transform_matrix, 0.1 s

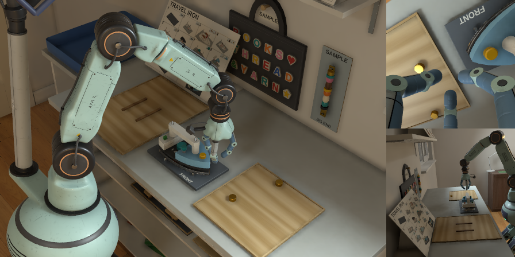R 355 -196 133, -3 1 -100, 84 54 -2, 26, tips 0 -22 145, 18 10 145, -18 10 145. Base. Camera -560 -1107 1261, 52 58 -62, 75 -66 0
matrix: -0.542 0.840 -0.027 0.355 0.840 0.543 0.006 -0.196 0.020 -0.019 -1.000 0.133; gripper: 0.026; thumb: 0.000 -0.022 0.145; index: 0.018 0.010 0.145; middle: -0.018 0.010 0.145
base: 0.000 0.000 0.000

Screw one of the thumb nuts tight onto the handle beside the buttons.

matrix: -0.696 0.718 -0.008 0.350 0.718 0.696 -0.002 -0.254 0.004 -0.007 -1.000 0.105; gripper: 0.034; thumb: 0.000 -0.024 0.147; index: 0.022 0.013 0.147; middle: -0.022 0.013 0.147
